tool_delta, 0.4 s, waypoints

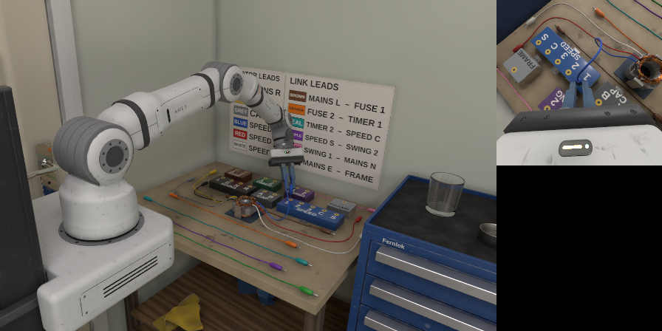R 154 532 1193, 15 80 -57, -97 0 -25, 11. Base. Camera 602, 1 36 93, 100 -3 0

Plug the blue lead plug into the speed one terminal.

R499501511500500500490 B500500500
